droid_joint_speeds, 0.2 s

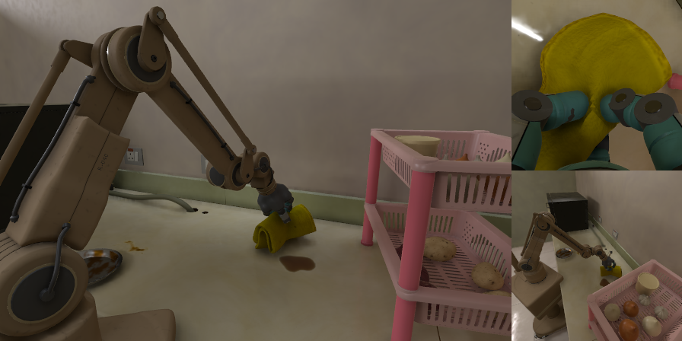R joints 48 33 136 -8 56 75, 450 -498 1008, 29 -49 -82, -54 -79 29, 13, tips 0 -19 115, 12 7 114, -15 9 115. Torso joints 125. Camera -399 -247 1369, 95 -18 -24, -19 -98 0

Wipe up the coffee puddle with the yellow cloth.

[0.12, 0.21, 0.36, 0.08, -0.02, -0.15, 1.00, 0.000, 0.000, 0.000, 0.000, 0.000, 0.000, 0.000, 0.000, 0.000, 0.000]
